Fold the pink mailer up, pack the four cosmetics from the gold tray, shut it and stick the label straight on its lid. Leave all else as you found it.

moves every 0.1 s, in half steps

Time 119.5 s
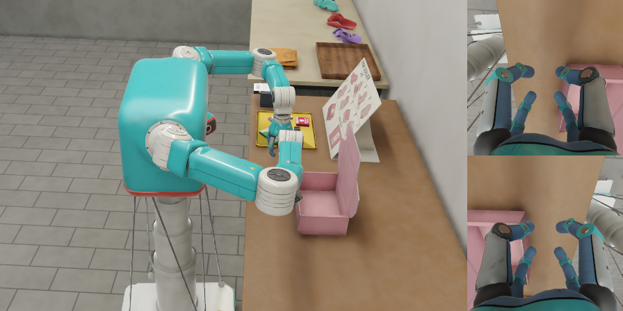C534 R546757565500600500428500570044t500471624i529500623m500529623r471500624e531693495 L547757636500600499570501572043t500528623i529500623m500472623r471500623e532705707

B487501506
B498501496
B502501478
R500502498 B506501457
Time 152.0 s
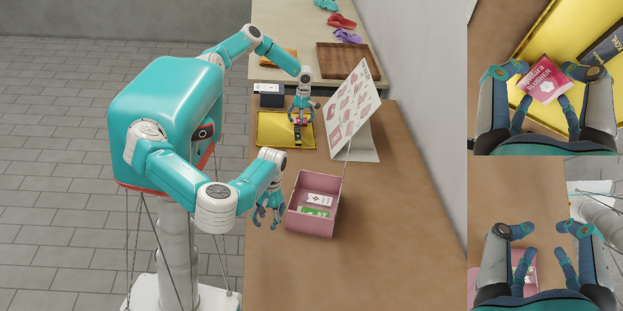C534 R533757541500600500453500589044t500471624i529500623m500529623r471500624e497693479 L581789746500600500491500400061t500538623i537500623m500463623r463500623e521696743

L492506500
L496512500
L498512500
L498510500
hold
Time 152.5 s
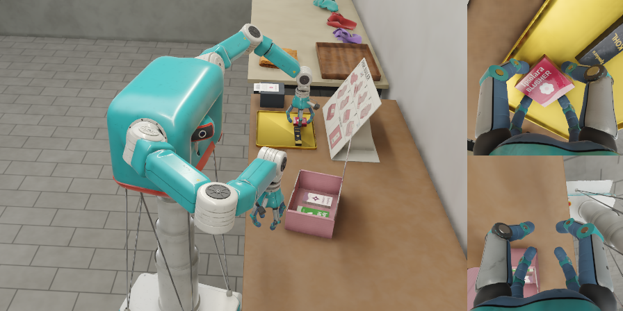C534 R533757541500600500453500589044t500471624i529500623m500529623r471500624e497693479 L580790746500600501491501400061t500538623i537500623m500463623r463500623e520697744

hold
L498510500498502500500t500495500i495500500m500505500r505500500
hold
Lt500495500
Li495500500m500505500r505500500
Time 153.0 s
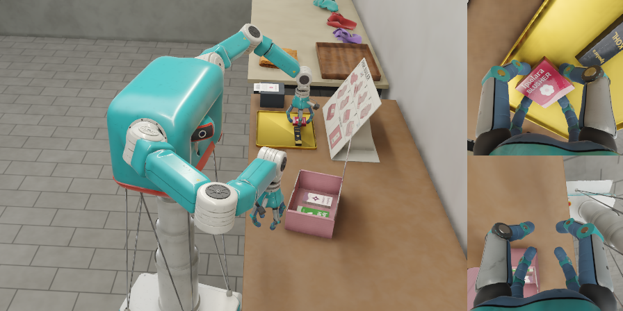C534 R533757541500600500453500589044t500471624i529500623m500529623r471500624e497693479 L580790746500600500490500400056t500534623i534500623m500464623r465500623e520697744

Lt500495499i494500499m500506499r506500499
Lt500486496i481500494m500519495r518500495
Lt500478491i470500487m500530488r530500488
Lt500476490i467500485m500533486r532500486
L498498498t500477490
L498476498
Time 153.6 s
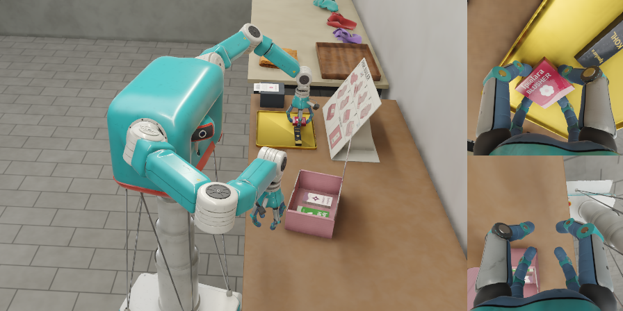C534 R533757541500600500453500589044t500471624i529500623m500529623r471500624e497693479 L580789746499600500490500401052t500531623i532500623m500466622r467500622e520696744

L500442500
L500414500
L499408490500504500500
L500418472500510500500
